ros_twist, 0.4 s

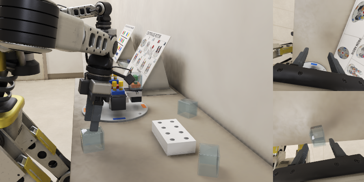R 239 -261 81, -19 -3 -98, 16 -99 0, 65. L 330 333 172, 0 0 -100, 100 0 0, 60. Base. Camera 226 -960 367, 19 94 -28, 98 -19 0

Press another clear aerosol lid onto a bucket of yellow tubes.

right_twist: {linear: {x: -0.001, y: -0.002, z: -0.078}, angular: {x: -0.01, y: 0.00, z: -0.06}}
right_gripper: {position: 0.065}
left_twist: {linear: {x: 0.000, y: 0.000, z: 0.000}, angular: {x: 0.00, y: 0.00, z: 0.00}}
left_gripper: {position: 0.060}
cmd_vel: {linear: {x: 0.000, y: 0.000}, angular: {z: 0.000}}
